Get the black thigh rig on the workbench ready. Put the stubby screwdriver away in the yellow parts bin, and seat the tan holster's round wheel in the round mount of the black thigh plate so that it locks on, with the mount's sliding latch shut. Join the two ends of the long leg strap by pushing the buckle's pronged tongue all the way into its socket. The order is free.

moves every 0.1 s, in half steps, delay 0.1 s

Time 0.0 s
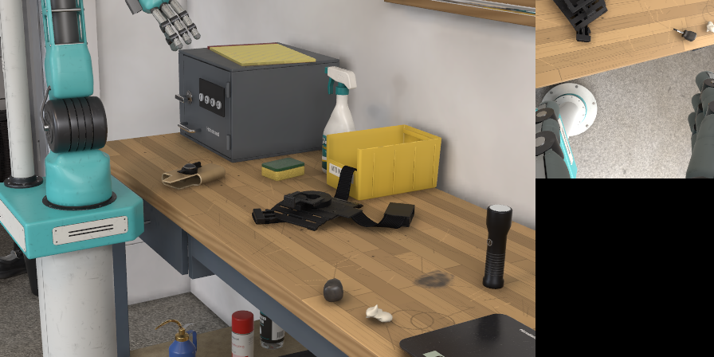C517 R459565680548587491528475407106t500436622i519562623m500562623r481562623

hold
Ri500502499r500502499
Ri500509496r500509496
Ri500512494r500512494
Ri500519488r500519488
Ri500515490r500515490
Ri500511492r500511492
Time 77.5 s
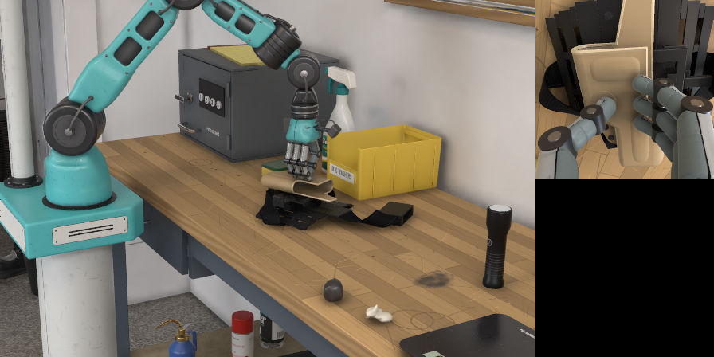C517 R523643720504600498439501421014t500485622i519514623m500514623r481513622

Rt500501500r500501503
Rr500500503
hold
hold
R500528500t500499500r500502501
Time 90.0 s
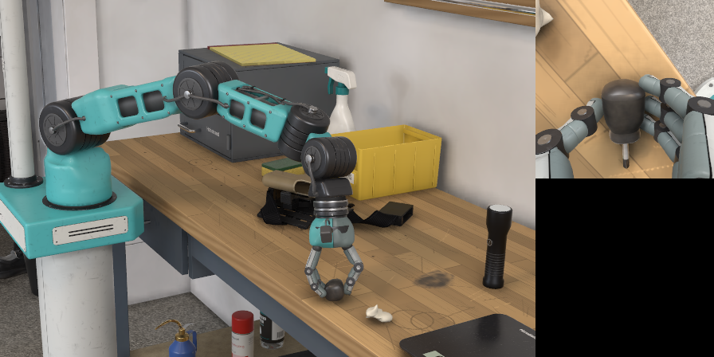C517 R530659608505597474401508512029t500477622i519519623m500521623r481516623

R485416519497498494500
R489412531496492496500
R500418550496486496500
R514430572496474496500
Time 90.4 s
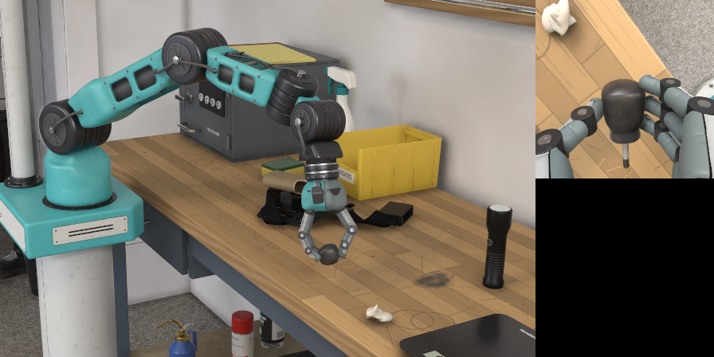C517 R528641613509596472401512507029t500477622i519519623m500521623r481516623

R526446589494466497500
R536458601496460499500
R540464605496456499500
R543468605496456499500
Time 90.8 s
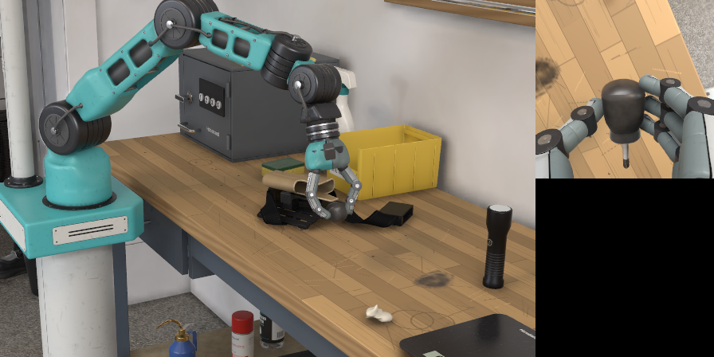C517 R534630632518594472403513481029t500477622i519519623m500521623r481516623

R542468607496456499500
R540470605496456499500
R540470605496456499500
R539472607496456499500
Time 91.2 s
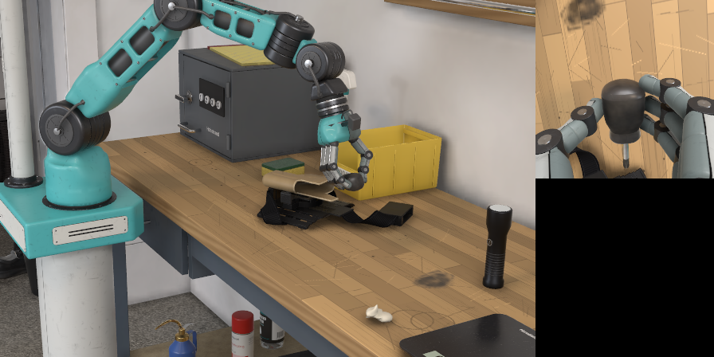C517 R543624655528593476414513451029t500477622i519519623m500521623r481516623

R535474608496456499500
R533476610496454499500
R532480611496454499500
R529484611496456499500
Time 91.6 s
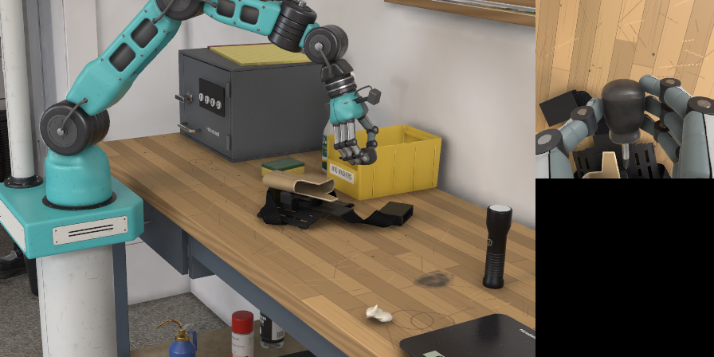C517 R551618678535592483435511425029t500477622i519519623m500521623r481516623

R526486614496456499500
R523488611496456499500
R522492613496456499500
R518496614496456499500
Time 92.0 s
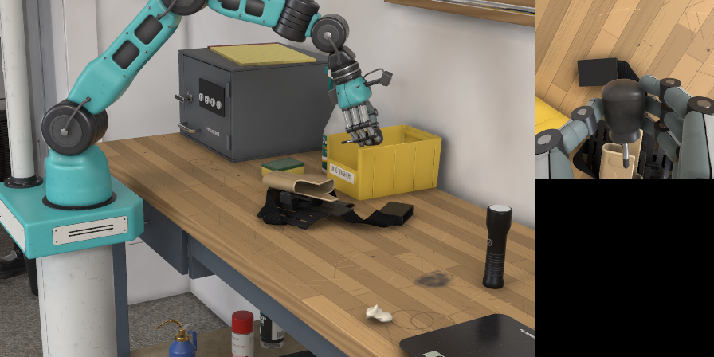C517 R556616702540591492462508408029t500477622i519519623m500521623r481516623

R516498616496456499500
R515500614496456499500
R515502617496456499500
R514502616496456499500
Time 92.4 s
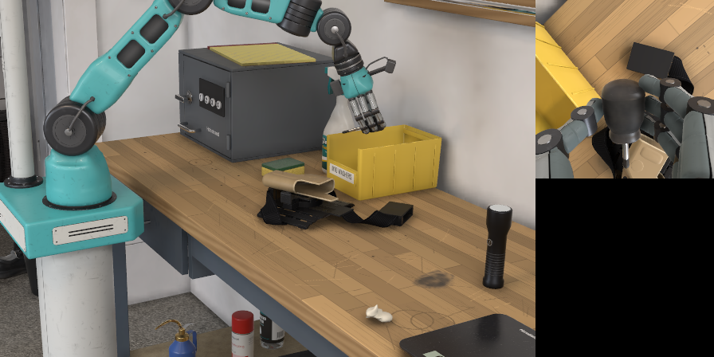C517 R560615727541591502494505400029t500477622i519519623m500521623r481516623

R512504614494456500500
R512506614494456500500
R514510610497458500500
R516532593497464500500
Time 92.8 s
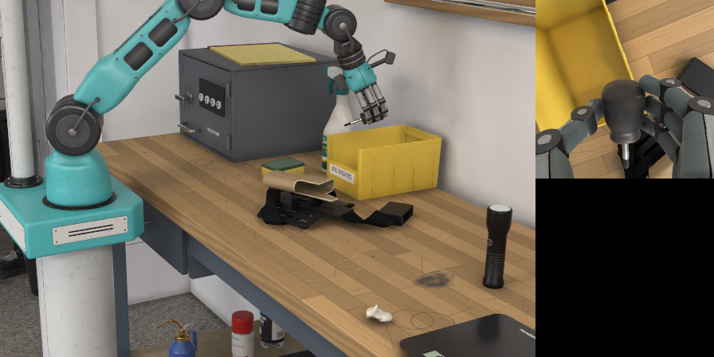C517 R563617752539591512526501403029t500477622i519519623m500521623r481516623

R517558572496470504500
R516576544497482506500
R515584520497492506500
R513590510497496506500
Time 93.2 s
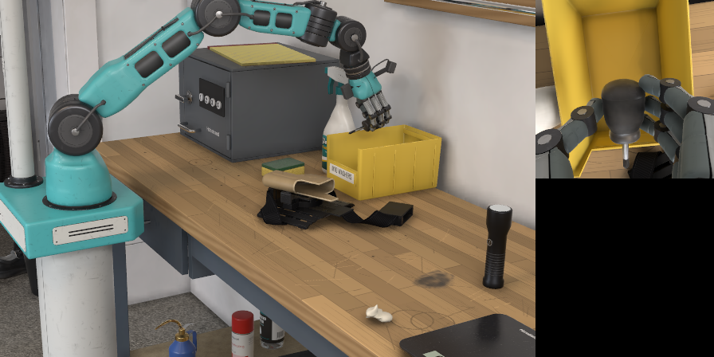C517 R566627765534593516543500410029t500477622i519519623m500521623r481516623

R513590507497496506500
R513586504497496506500
R511582505497496506500
R507568504
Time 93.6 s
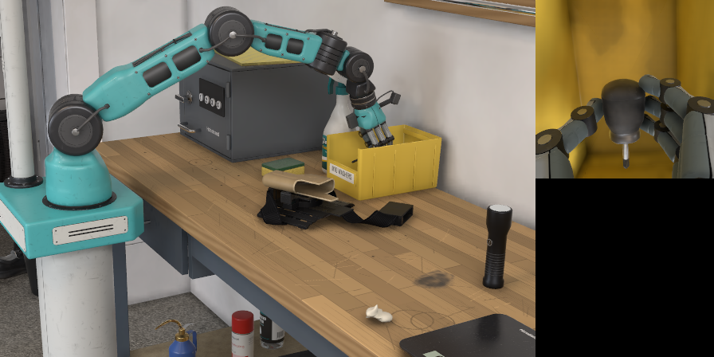C517 R569648766529595515546500411029t500477622i519519623m500521623r481516623

R504552501
R503538500
R500530500
R500518500
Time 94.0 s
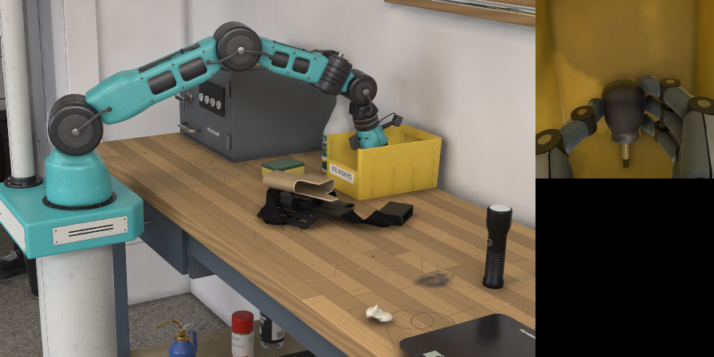C517 R570659767528595515547500411029t500477622i519519623m500521623r481516623

hold
hold
hold
Rt500508498i500496499m500495499r500496499
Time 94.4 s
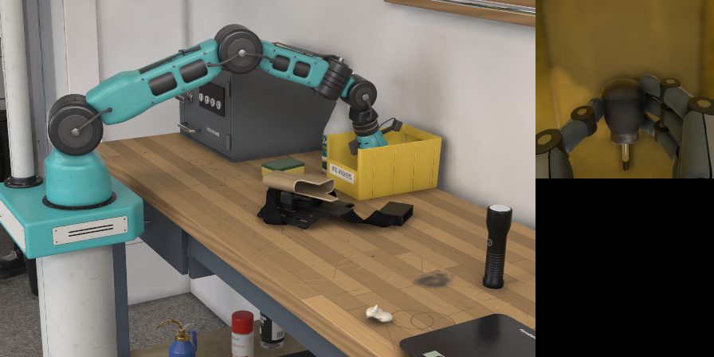C517 R570660767528595515546500411029t500477622i519519623m500521623r481516623

Rt500501500i500500501m500499500r500499500
Rt500499500i500501500m500501500r500501500
hold
Rt500500499i500501500m500501500r500501500
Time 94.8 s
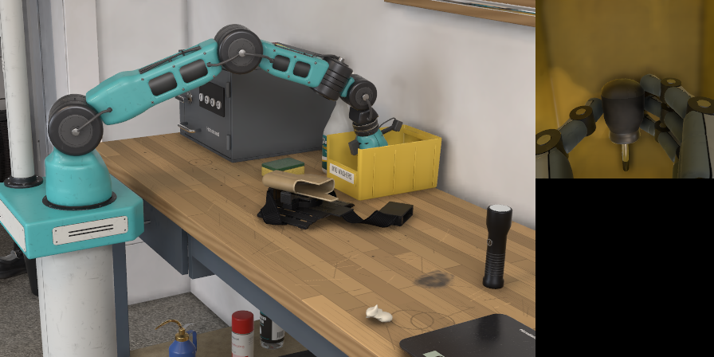C517 R570660767528595515546500411032t500475622i519520623m500522624r481517623

Rt500499500i500501500m500501500r500501500
Rt500495500i500506500m500505500r500506500
Rt500491500i500510500m500508500r500512500
Rt500490500i500511500m500509500r500514500
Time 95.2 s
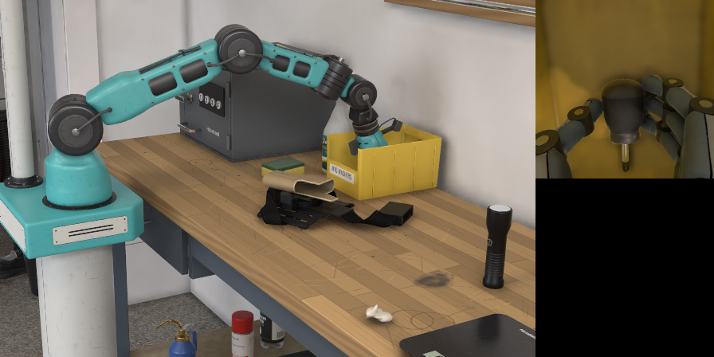C517 R570660767528595515546500411037t500473622i519523623m500524624r481520623

Rt500494500r500510500
Rt500498500
hold
hold
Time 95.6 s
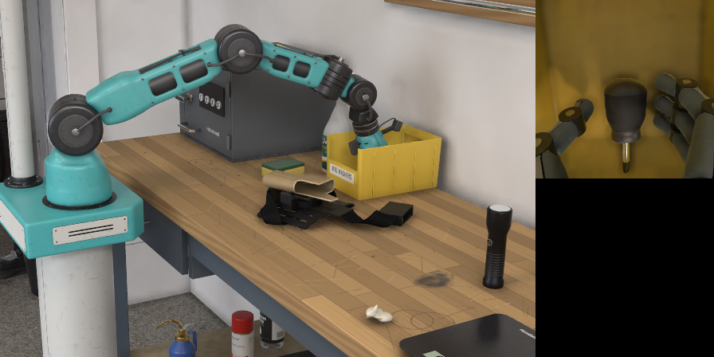C517 R570660767528595515546500411051t500466622i519532623m500532623r481532623

hold
R496478499
R493454496
R489432495
R486422492
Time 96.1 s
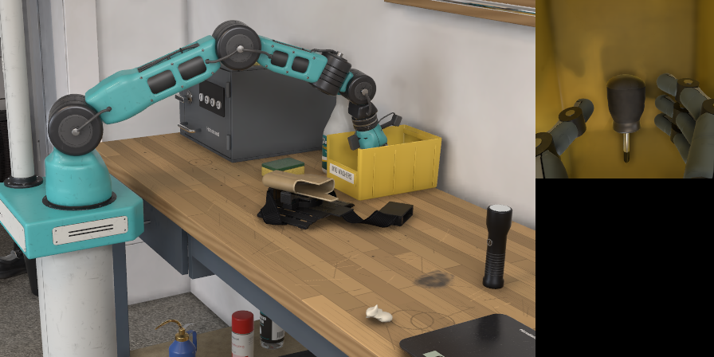C517 R569654766528595515546500411051t500466622i519532623m500532623r481532623

R481412490
R479408488501502499500
R474404486501504496500
R470404488501504496500
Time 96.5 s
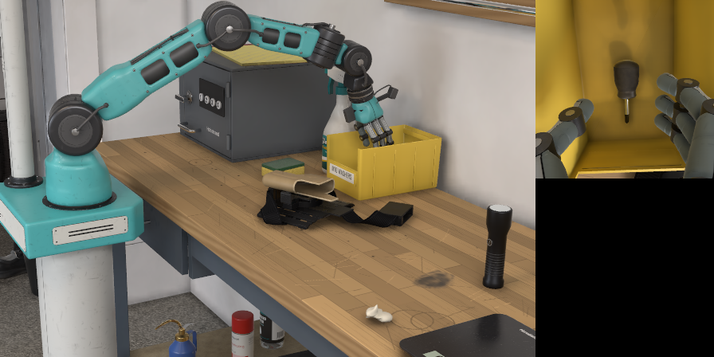C517 R565635764529594515546500411051t500466622i519532623m500532623r481532623

R457406490500504497500
R446416490501504499500
R431428494501506499500
R419438497500506500500
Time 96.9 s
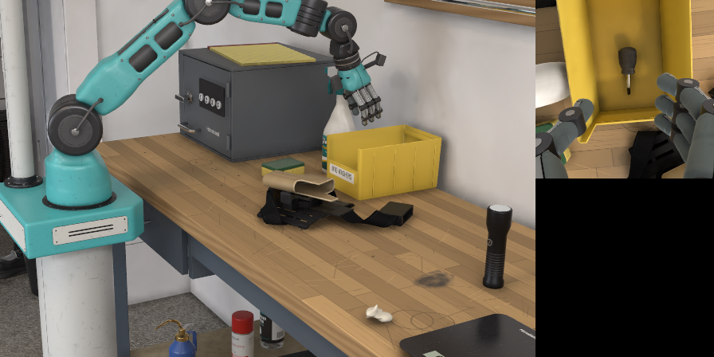C517 R555616762532594515543500410051t500466622i519532623m500532623r481532623

R411450500500506500500
R409460499500506503500
R410464502500506503500
R419468500499506501500
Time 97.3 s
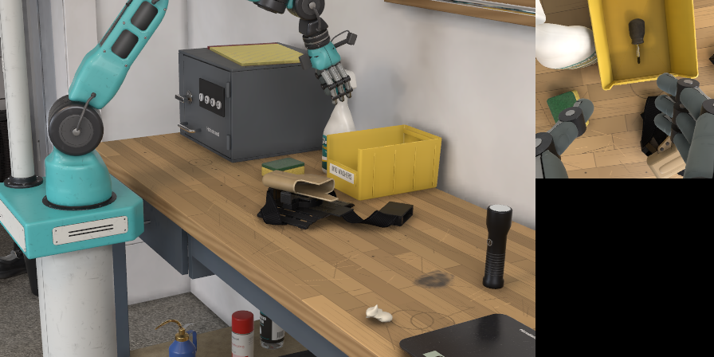C517 R536606762532594514538500408051t500466622i519532623m500532623r481532623

R438474501499504501500
R462484502
R480492500
hold
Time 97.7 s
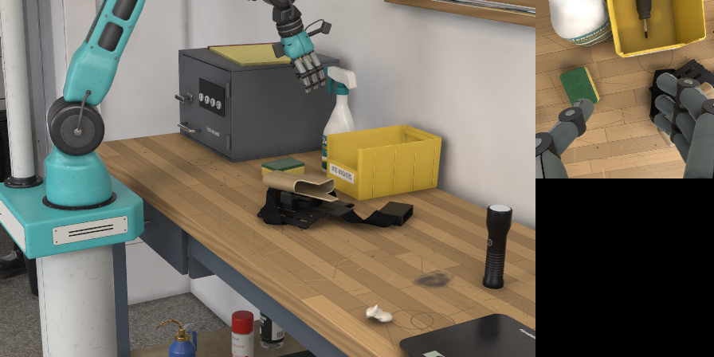C517 R525601762532594512536500407051t500466622i519532623m500532623r481532623

hold
hold
hold
hold
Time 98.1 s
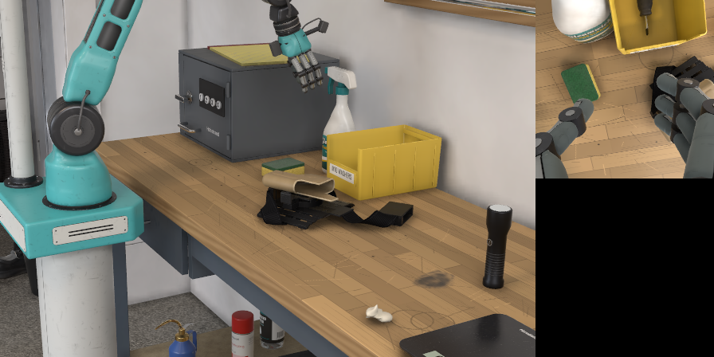C517 R524601762532594512536500407051t500466622i519532623m500532623r481532623

hold
hold
hold
hold
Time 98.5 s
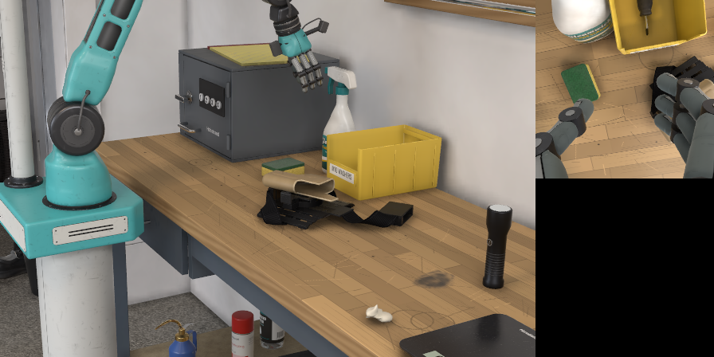C517 R524601762532594512536500407051t500466622i519532623m500532623r481532623

done
